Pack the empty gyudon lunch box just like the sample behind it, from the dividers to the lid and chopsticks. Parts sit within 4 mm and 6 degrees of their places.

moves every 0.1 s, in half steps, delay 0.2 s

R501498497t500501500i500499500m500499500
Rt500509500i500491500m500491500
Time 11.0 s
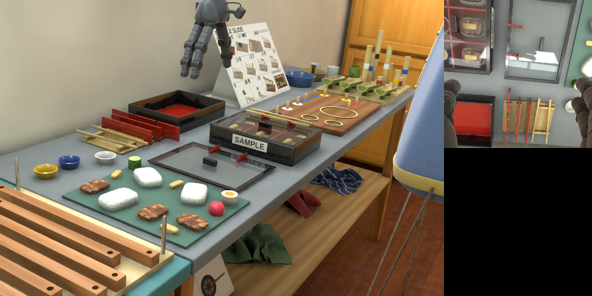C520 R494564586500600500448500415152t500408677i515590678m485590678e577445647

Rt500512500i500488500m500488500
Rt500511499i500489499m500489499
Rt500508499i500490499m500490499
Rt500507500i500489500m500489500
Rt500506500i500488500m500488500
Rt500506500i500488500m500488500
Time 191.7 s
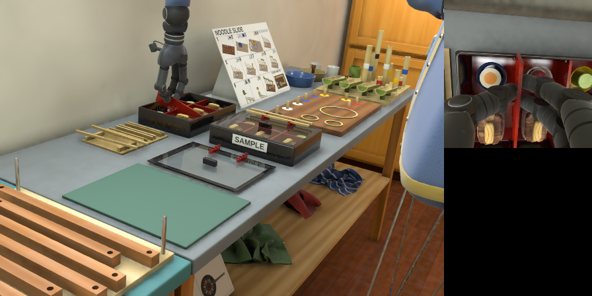C520 R464605653496599514555491583000t500489675i515511677m485511679e567481662

R501498498500500500500
R502496499499500498500t500517492i500485494m500484493
hold
R501498498
hold
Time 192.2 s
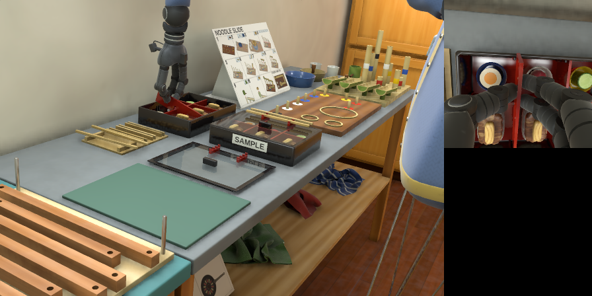C520 R464605653496599514555491583000t500489675i515511678m485511679e567481662

hold
R502490499
R504480499
R503472497498498499500
R503468495498496499500
R503476495
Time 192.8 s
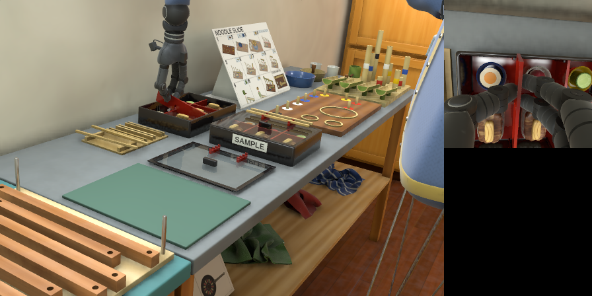C520 R465604653496599514555491583000t500489675i515511678m485511679e567481662

hold
hold
R499498498
hold
hold
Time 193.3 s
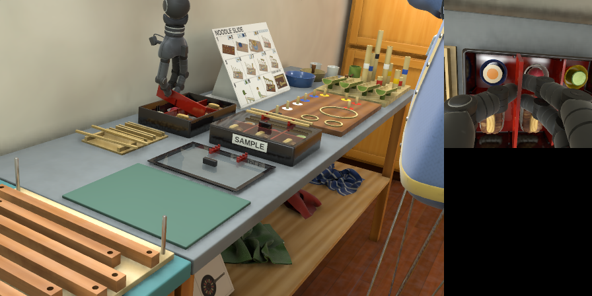C520 R465600653496599512554492584000t500489675i515511678m485511679e568479662

R501496498499502496500
R501494498496504493500
R501496498495504491500
R501496498495504491500
R501498498495502489500
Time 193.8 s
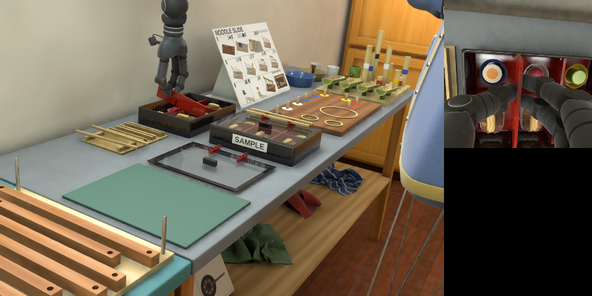C520 R465600653499599511555491583000t500489675i515511678m485511679e566479661

R499500498495502489500
R501504498495502489500
R501504496495500491500
R501502498496500495500
R501498498
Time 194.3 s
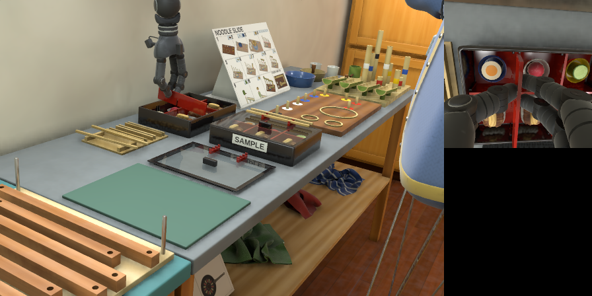C520 R465600653508599506556490582000t500489675i515511678m485511679e560480657

hold
hold
hold
R501500498499498498500
R499504498499498496500
R499506498498500494500e474508482
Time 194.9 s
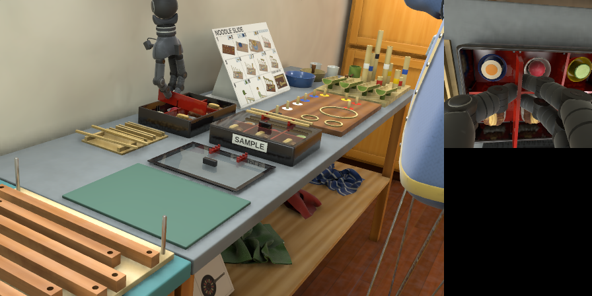C520 R465601653510599504556491583000t500489675i515511678m485511679e559481656

R499508498496500495500e473498478
R499508498496500495500e476500480
R500508500e476502482
R502508499499500498500e482506486
R501506498
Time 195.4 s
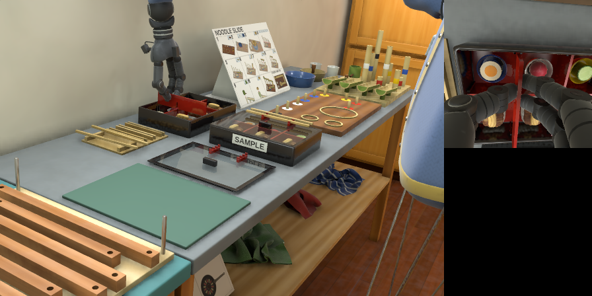C520 R464603653514599502555490583000t500489675i515511678m485511679e555480653

R501506498
R501508498
R501508498
R501508498
R501508498
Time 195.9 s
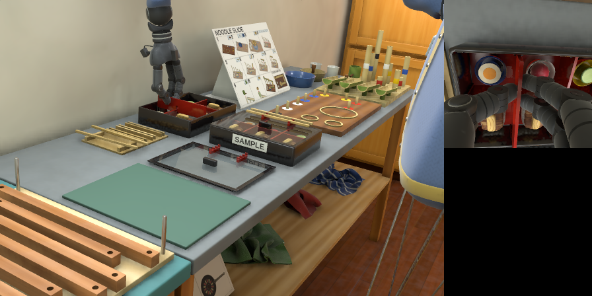C520 R464606653515599502554490583000t500489675i515511678m485511679e553481652

R501510498
R501508498
R501508498
R501508498i500484493m500485493
R501508498
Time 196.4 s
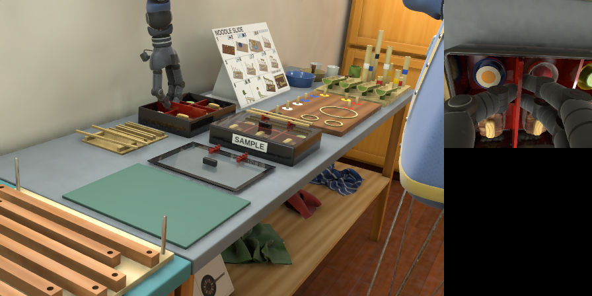C520 R464610653515599502554490583000t500489675i515511678m485511679e552483652

R501506498
R501506498
R501504498
hold
hold
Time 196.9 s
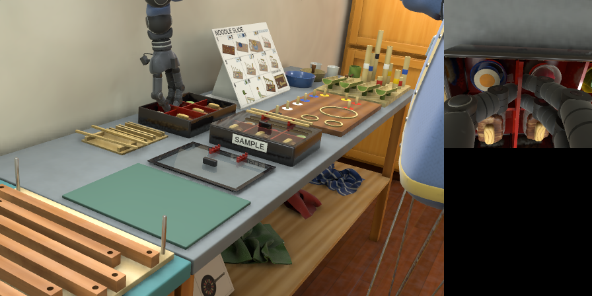C520 R464612653515599502554490583000t500489675i515511678m485511679e552484652

hold
Rt500509496i500492497m500492497
Rt500501500i500499500m500499500
Rt500498500i500501500m500501500
Rt500497500i500503500m500503500
Rt500497499i500504499m500503499
Rt500497499m500503499
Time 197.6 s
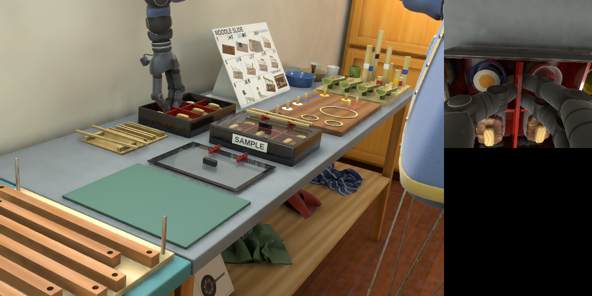C520 R464613653515599502554490583002t500488676i515512679m485513679e552485652

Rt500498500m500504500
Rt500498501m500502500
Rt500498501
hold
R501484498
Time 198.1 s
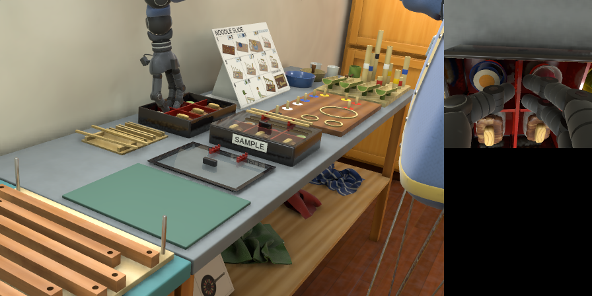C520 R464613653515599502554490583011t500483676i515516678m485517679e552485652

R501460498
R507442481502516501500t500494500i500506500m500505499
R519438449507546502500
R529454425509568504500m500504500
R531476418509576504500
R532494420507576504500e518516518
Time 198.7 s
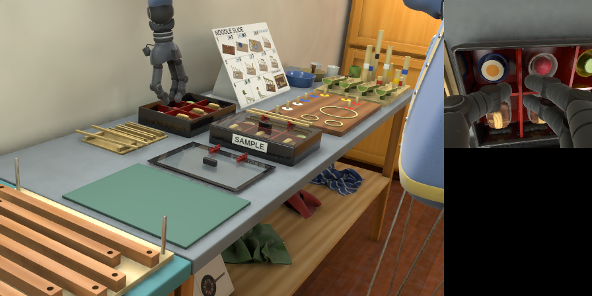C520 R466604649515599502566489574019t500479676i515520678m485520678e556480654

R530500421507576504500e513520515
R532498420507576504500e513522515
R532498420507578504500e510520512
R532498420507578504500
R529496419505576503500
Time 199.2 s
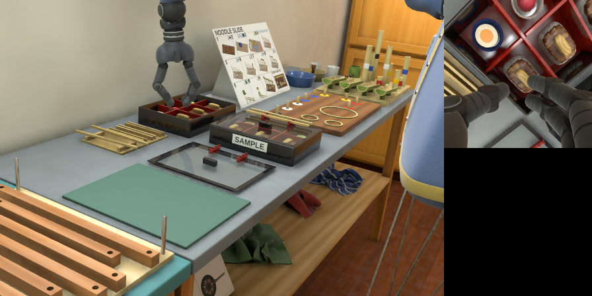C520 R473601629511599501598489515022t500477676i515522678m485522678e562482659

R530498421505576503500
R530498421505576503500
R530498423505576505500e496510499
R530496423504574505500e493484491
R530496423503574503500e492486492
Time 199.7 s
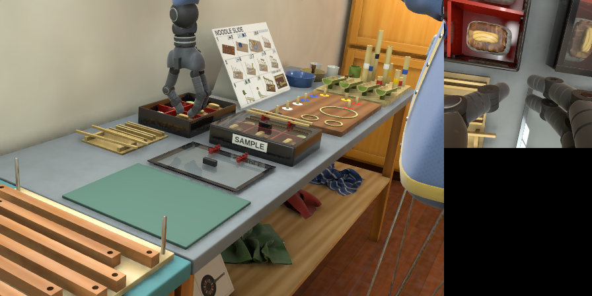C520 R481601609508600501585494448022t500477676i515522678m485522678e563487661

R532496422503576503500e487502491
R532498420501576504500e485514492
R530500421501576504500
R528498423501574502500e479504485
R530498423501574502500e478480479
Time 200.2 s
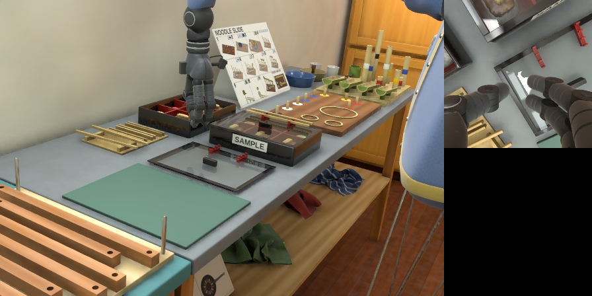C520 R488601589504600501534500406022t500477676i515522678m485522678e560485658

R530498423501574504500e475486476
R530500421501576504500e471508479
R528510430499568502500e474514482
R520518446499552502500e475496476
R514520467500534500500e482488482
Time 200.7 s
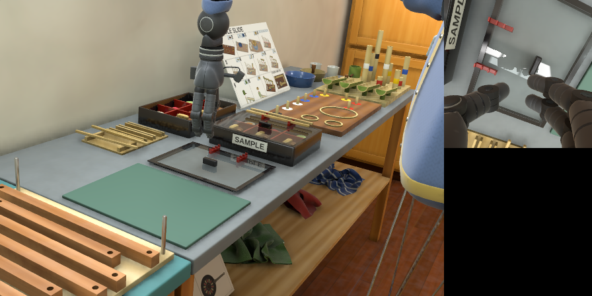C520 R496601569500600501468501405022t500477676i515522678m485522678e552484652

R506510484e495492495
R503502495498504501500
hold
hold
hold
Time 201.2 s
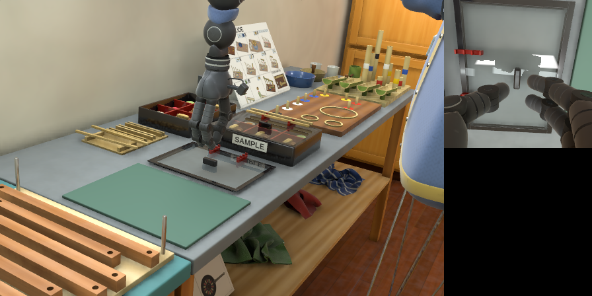C520 R498605561500600500444500417022t500477676i515522678m485522678e548482648

R502514499
R500532500
R500542500501500498500
R500542500t500503501i500497501m500495500
R501540498t500504501i500496501
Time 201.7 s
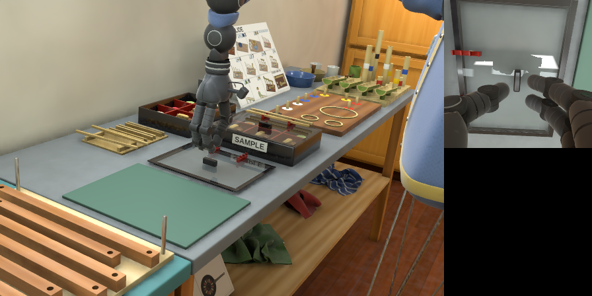C520 R498609562500600500444500417022t500477676i515522678m485522678e548485648

R501532498t500505500i500495500m500494500e496522501
R501516498t500506500i500494500m500494500e498510501
R501504498t500506500i500494500m500494500
Rt500505500i500494500m500494500
Rt500500499i500497499m500500499
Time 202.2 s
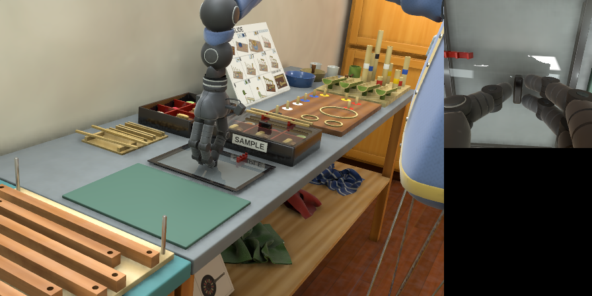C520 R498618562501600500444501417012t500482677i515517678m485516678e545491647

Rt500510496i500493497m500492497
Rt500519491i500487494m500485493
Rt500526487i500482491m500480491
Ri500482492
R501492498t500524488
R501470498
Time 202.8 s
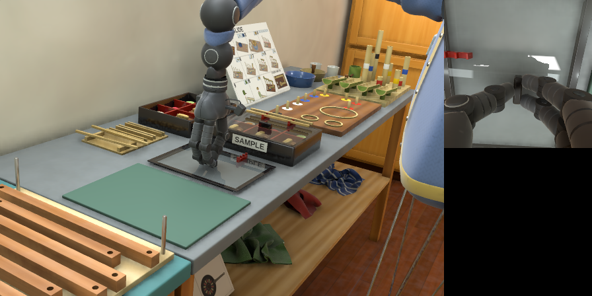C520 R498618562501600500444501417006t500485676i515513678m485513678e545491647

R501442498
R501404502e526442511
R497382518e537428512
R490404561500498500500e559444533
R482444605500492500500e575474552
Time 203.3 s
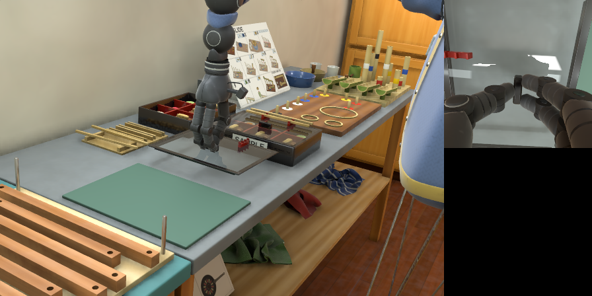C520 R498604563500600500444500417006t500485676i515513678m485513678e548484648

R477480633500474500500e581494560
R477492638500452500500e574492550
R480496628502436499500e562480535
R481494618502430501500e553480527
R481494611502428501500e549488526
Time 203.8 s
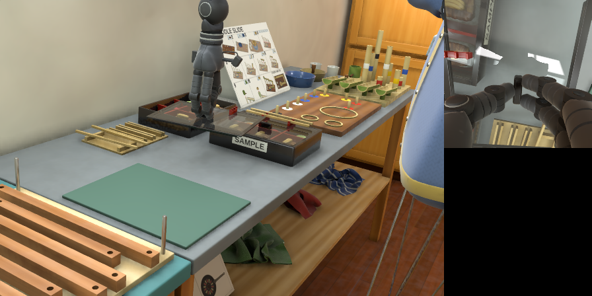C520 R493595592500600499466499406006t500485676i515513678m485513678e566476660

R482496613502428501500e544494523
R483496615502428501500e538494518
R480496614502428501500e531496514
R482494613502428501500e526494511
R482496613502428501500e519494507
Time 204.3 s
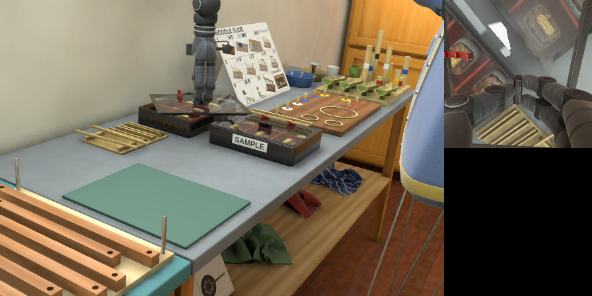C520 R489595622500600499529499404006t500485676i515513678m485513678e579472666

R480496614502426501500
R484506598502436501500
R489514572502452501500e500524508
R495516541502472501500e498524507
R498508515502488501500
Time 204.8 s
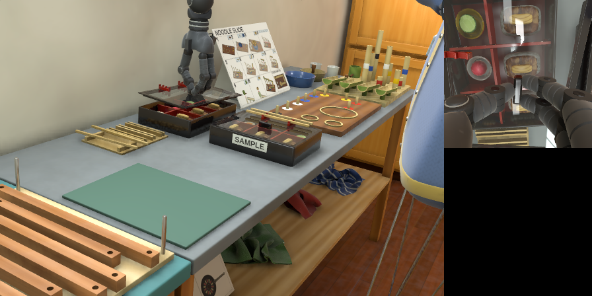C520 R484596651500600499579500438006t500485676i515513678m485513678e584470668

hold
hold
hold
R499506496504500501500
R499516496507500502500
